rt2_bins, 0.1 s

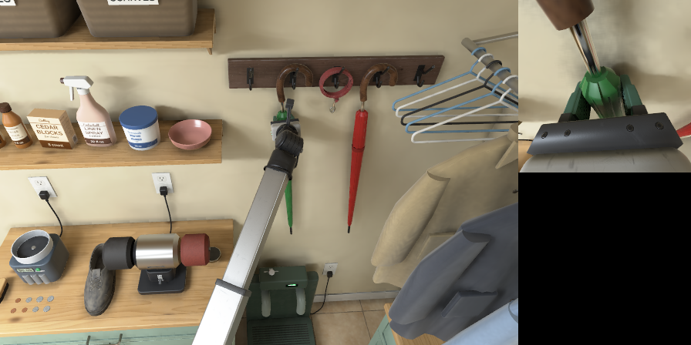R 1067 -487 566, 98 -3 -22, 0 -99 11, 46. Camera 31 -322 1303, 72 -6 -69, -6 -100 2

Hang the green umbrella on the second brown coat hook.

0 128 128 127 128 128 128 158
